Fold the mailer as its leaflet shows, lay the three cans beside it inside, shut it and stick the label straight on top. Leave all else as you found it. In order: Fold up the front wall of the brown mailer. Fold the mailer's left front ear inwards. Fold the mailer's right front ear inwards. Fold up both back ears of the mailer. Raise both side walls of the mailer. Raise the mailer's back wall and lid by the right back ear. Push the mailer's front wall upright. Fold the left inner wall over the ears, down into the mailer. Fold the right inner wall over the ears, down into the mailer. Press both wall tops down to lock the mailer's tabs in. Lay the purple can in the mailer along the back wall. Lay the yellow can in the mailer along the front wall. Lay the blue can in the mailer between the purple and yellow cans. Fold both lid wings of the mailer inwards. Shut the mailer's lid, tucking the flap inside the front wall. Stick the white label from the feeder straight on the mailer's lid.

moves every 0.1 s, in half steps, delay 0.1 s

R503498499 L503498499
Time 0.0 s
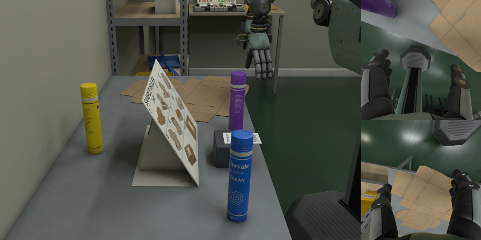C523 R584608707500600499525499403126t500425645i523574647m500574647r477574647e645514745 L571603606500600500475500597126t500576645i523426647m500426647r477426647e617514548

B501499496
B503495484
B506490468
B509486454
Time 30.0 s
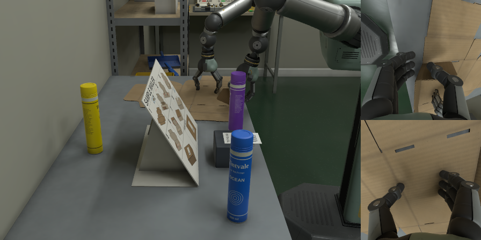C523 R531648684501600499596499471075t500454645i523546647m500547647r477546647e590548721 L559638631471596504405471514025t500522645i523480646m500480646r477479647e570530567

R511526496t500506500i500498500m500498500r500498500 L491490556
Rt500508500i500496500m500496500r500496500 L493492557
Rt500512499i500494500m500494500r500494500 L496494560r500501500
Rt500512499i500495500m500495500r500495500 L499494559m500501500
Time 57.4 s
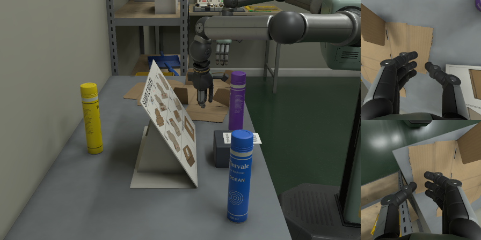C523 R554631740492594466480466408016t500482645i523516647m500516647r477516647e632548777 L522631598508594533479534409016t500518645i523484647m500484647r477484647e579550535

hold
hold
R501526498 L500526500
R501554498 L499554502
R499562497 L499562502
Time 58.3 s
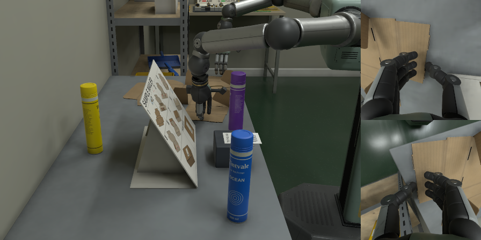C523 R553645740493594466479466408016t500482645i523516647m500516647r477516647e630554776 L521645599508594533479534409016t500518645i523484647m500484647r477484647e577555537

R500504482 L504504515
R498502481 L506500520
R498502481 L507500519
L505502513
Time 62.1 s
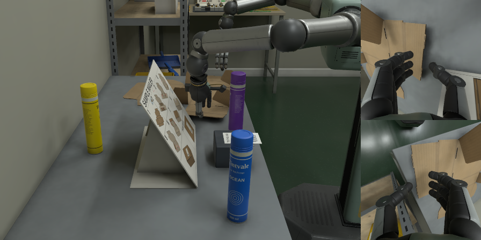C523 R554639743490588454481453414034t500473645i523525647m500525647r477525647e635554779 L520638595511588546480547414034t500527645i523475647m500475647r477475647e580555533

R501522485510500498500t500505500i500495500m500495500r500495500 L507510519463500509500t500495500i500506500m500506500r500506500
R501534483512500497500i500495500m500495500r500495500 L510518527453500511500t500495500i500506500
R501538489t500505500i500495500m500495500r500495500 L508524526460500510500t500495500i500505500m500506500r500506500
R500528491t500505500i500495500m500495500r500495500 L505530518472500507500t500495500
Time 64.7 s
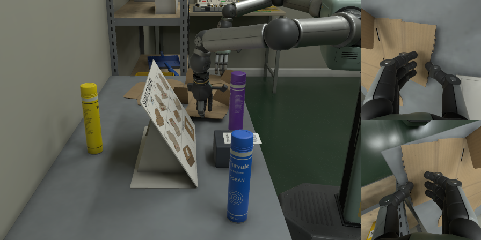C523 R553642736492593465479464409024t500474648i523516647m500515647r477516647e630554776 L522641603508593535480536409016t500518645i523484647m500484647r477484647e577555538

R498472481492500503500t500516495 L507476514
R498486486t500519494 L505490513505502498500
Rt500520493
Rt500521493 Lt500491496
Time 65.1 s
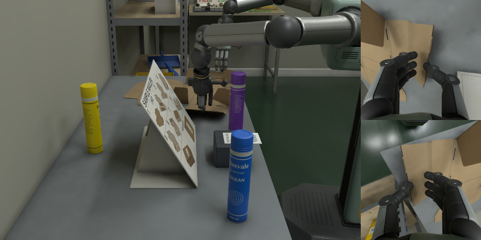C523 R552638736491593463479462410022t500476647i523516647m500515647r477516647e630553776 L522638604508593537480538410012t500514644i523484647m500484647r477484647e577554537

Rt500521492
Rt500521492 Lt500493497
R497500483495498502500t500521492 L506502512504502500500t500494498
R495490478492498503500t500521492e495494496 L506490516507502499500
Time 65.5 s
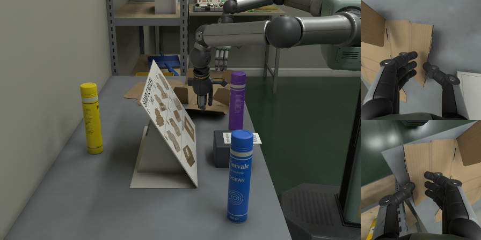C523 R552638736491593463479462410018t500479645i523516647m500515647r477516647e630553776 L522638604508592537480538410013t500514643i523484647m500484647r477484647e577554537

R495476469488498503500 L507478523510500498500t500495499
R494472462486498502500t500520493 L510474531512500497500
R493478459486498502500 L511480534512502497500t500495499
R493484459486500502500t500510497 L512484536512502497500
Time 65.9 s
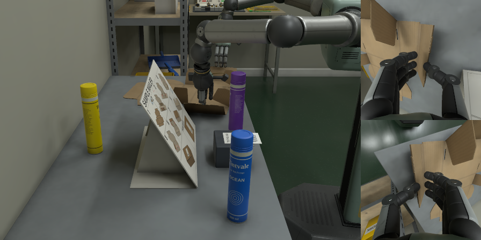C523 R551632730490590457480456412002t500496639i523516647m500515647r477516647e631551776 L523631609509590543480544412011t500512643i523484647m500484647r477484647e578553536

R493486463487500505500t500502501 L512486536513502495500t500499500
R496482467484500506500t500489506 L511482534517500497500t500504502e501502503
R497484470482500505500t500485506 L511482532519500498500t500506502
R499490479488500503500t500486505 L508490519512500497500t500506502
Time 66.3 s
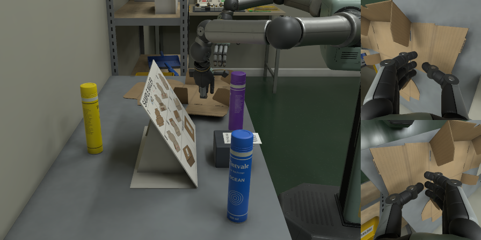C523 R549629723488584447482446418006t500492642i523516647m500515647r477516647e632553777 L525629617512584552481554418012t500513644i523484647m500484647r477484647e578554536

Rt500491503
R501498498
Rt500497501
Lt500501500
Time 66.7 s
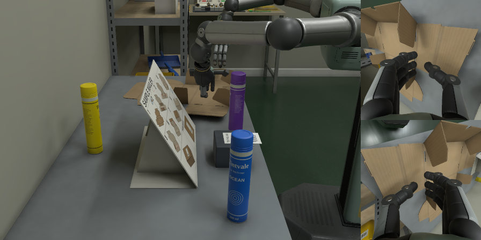C523 R549629721488583445482444419014t500484645i523516647m500515647r477516647e632553777 L525628618513583554482556419015t500517645i523484647m500484647r477484647e578555536

hold
hold
L503500499
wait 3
R506506520510500498500t500497500i500503500m500503500r500503500 L497506479490500502500t500503500i500498500m500498500r500498500
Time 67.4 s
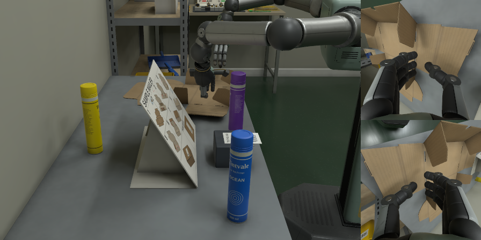C523 R549629722488583445482444419015t500483645i523516647m500515647r477516647e632553777 L525628618513583554482556419016t500517645i523484647m500484647r477484647e578555536

R512514541520500496500t500494500i500506500m500507500r500506500 L493514459482500505500t500507500i500494500m500494500r500494500
R514518546518500495500t500491500i500509500m500509500r500509500 L491518454482500505500t500509500i500491500m500492500r500491500
R514520546512500497500 L492520452487500505500
R513522548 L490524451
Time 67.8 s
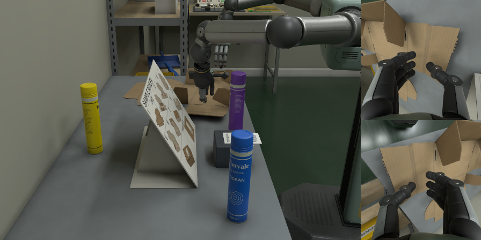C523 R551632730490589455480454414028t500477645i523522647m500522647r477522647e632552777 L523632609510589545480546414028t500523645i523478647m500478647r477478647e578553536

R514524551 L491524449500500500500
R513524548497500501500 L493524450503500499500
R513520544495500502500 L493520455504500500500
R510512527 L496512471
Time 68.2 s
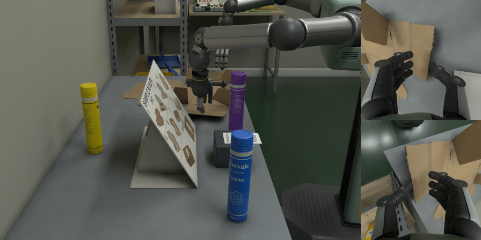C523 R553637741490589455481454414033t500474645i523525647m500525647r477525647e635554779 L521638598510589545480546414033t500526645i523475647m500476647r477475647e580556533

R505502509
hold
hold
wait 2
R501500498
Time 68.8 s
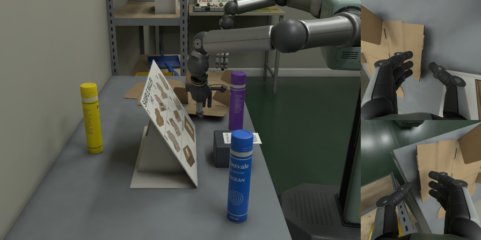C523 R554638743489588454481453414034t500473645i523525647m500525647r477525647e636554779 L521639596510588546480547414033t500527645i523475647m500476647r477475647e580556533

hold
L501498498
hold
hold
R500524496t500502500i500498500m500498500r500498500 L504512506t500498500i500503500m500503500r500503500
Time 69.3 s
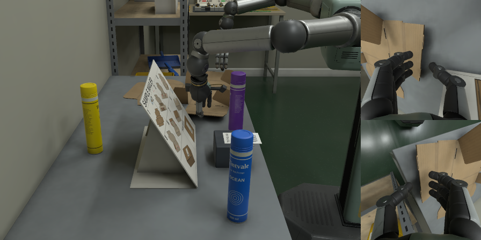C523 R554639743489588454481453414034t500473645i523525647m500525647r477525647e635555779 L520638596510588546480547414033t500527645i523475647m500476647r477475647e580556533

R495546491t500506500i500495500m500494500r500495500 L505524513t500495500i500506500m500506500r500506500
R494536480i500495500r500495500 L504530515i500506500
R493512468t500506500i500495500m500494500r500495500e483500490 L504526515t500495500i500506500m500506500r500506500
R494498457t500505500i500495500m500495500r500495500 L508516521t500495500i500505499r500505499
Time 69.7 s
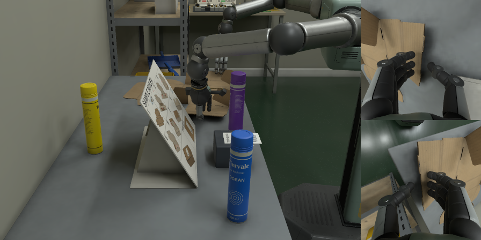C523 R552646739490588454481453414023t500479645i523520647m500519647r477520647e633557778 L521644599510588546480547414023t500522645i523480647m500481647r477480647e579559534

R493496459t500504498i500498499m500498499r500498499 L509504533t500498499i500503499m500502499r500502499
R498498477t500510496i500495498m500494498r500495498 L511500538t500491497i500506498m500506498r500505498
Rt500516493i500492497m500491497r500492497 L513498539t500498500i500501500m500501500r500501500
R503498499t500514495 L508496526t500496499i500502500m500502500r500502500
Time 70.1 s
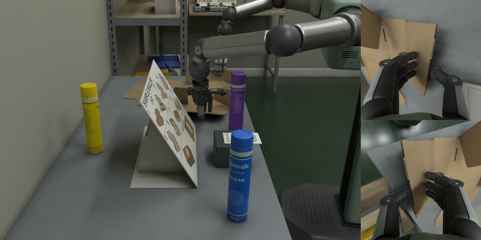C523 R551645733489588454481453414009t500487642i523515645m500513645r477515645e631557777 L523645607510588546480547414013t500517644i523485646m500486646r477485646e578560536

Rt500507498i500496499m500496499r500496499 Lt500492497i500503499m500504499r500503499
Rt500502500i500498500m500496499r500498500 Lt500501501i500499500m500499500r500500501
Rt500499501i500499501m500498500r500499501 Lr500499501
Rt500498501i500500501m500499500r500500501 Lt500505503m500497501
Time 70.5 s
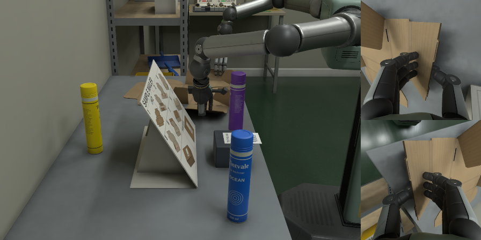C523 R551645733489588454481453414005t500490642i523513645m500512645r477513645e631557777 L523645608510588546480547414012t500516644i523485646m500486646r477485646e578560536

Rt500498502i500501501
Rt500498501r500501500 Lt500501500
R503500499t500498501
Rm500500501r500501501
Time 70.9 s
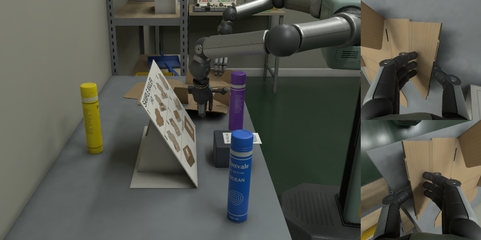C523 R551645733489588454481453414008t500487643i523513646m500512646r477513645e631557777 L523645608510588546480547414016t500518645i523484646m500484647r477484647e578560536

Ri500501501
Rt500499501m500501501r500501501
hold
R502494496503500499500t500506498i500497499m500497499r500497499 L503494504497500501500t500497500i500502501m500504500r500504500
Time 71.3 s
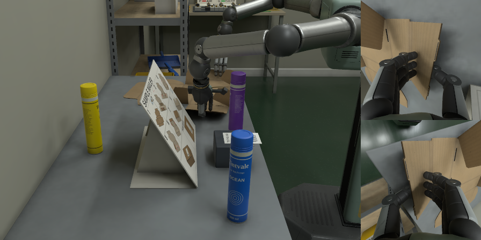C523 R551645733489588454481453414010t500486644i523514647m500513647r477514646e631557777 L523645608510588546480547414016t500518645i523484646m500484647r477484647e578560536

R500486491508500497500t500517492i500491496m500490496r500491496 L505488509493500501500t500495500i500504501m500505500r500505500
R498482486512500497500t500526485i500485494m500485494r500485494 L506482512488500501500t500501500m500506500r500505500
R498480486512500497500t500525485i500486494m500484493r500486494 L505480513488500503500t500502500i500506500m500506500r500505500
R499482484515500496500t500522487i500487494m500484493r500486494 L506480516485500504500i500506500m500506500r500505500e485476526
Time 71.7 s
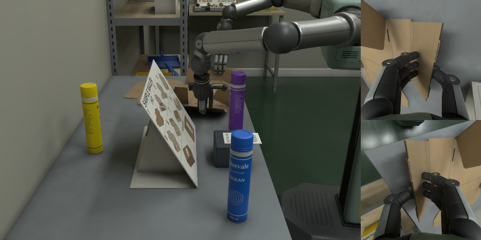C523 R551642731491591460480459411000t500493641i523510645m500510645r477510645e628554775 L523642610509591540480541411010t500517645i523488647m500490647r477489647e576557539

R497482479521500497500 L508480521480500506500i500506500m500506500r500506500e482470534
R495482473527500495500t500520488i500487494 L507480528475500506500t500499500i500503500m500502500r500503500
R496480467530500492500 L510482531471500506500t500487495i500505497m500505497r500505497
R494474466528500493500 L510476531473500505500t500476489i500510494m500510494r500510494
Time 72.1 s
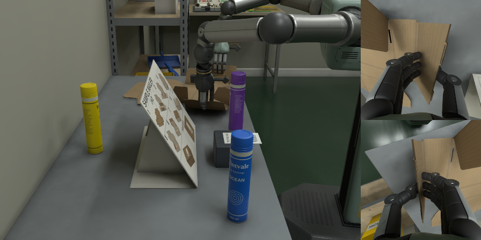C523 R550639726495597478478477405000t500494641i523509645m500509645r477509645e621549769 L525638615505597523479523405005t500518645i523494647m500495647r477495646e572551547

R495464469517500497500 L509464528482500505500t500469483i500514492m500514492r500514492e483456554
R496454467510498498500e473462467 L510454531490500502500t500474485m500513493e491446547
R497452465508498497500t500518490i500487494m500485493r500487494e474452461 L511450534492500503500t500475486i500513494m500514493r500514493e494448546
R493452459509500500500e470452455 L513454539490500502500e493456552
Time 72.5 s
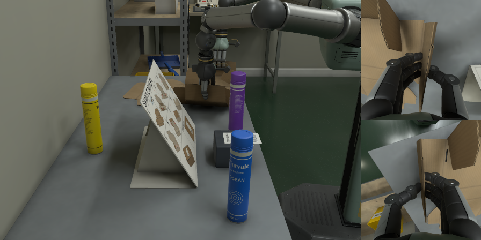C523 R548630720497599487479487403000t500495640i523509645m500509645r477509645e615541762 L526630622502599513478513403000t500511642i523496645m500496645r477496645e570540557

R490458451509500500500e468454450 L512460545491500500500m500515493e492462558
R487464443507500499500e466456442 L514464555493500501500t500477487m500515492e493460565
R486470440505500498500 L515470558495500502500e496466565
R488474437505500498500 L517476563495500502500e494480564
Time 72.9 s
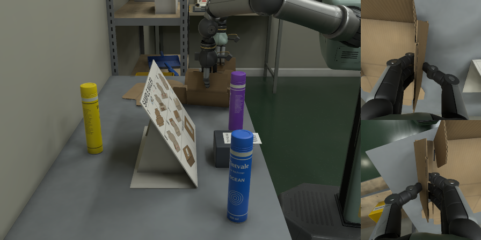C523 R546623709498600493479493403000t500495640i523509645m500509646r477509645e609532751 L528623633502600507478507403000t500510642i523496645m500496646r477496645e569532569

R489482435t500516491i500486493m500484492r500486493e469480443 L517482563t500478488i500514492r500515492e493492561
R489492435502500501500e474480443 L517492563e494498559
R489500435e471492444 L516500565500500500500
R488506437t500515493i500485493m500483492 L515506562
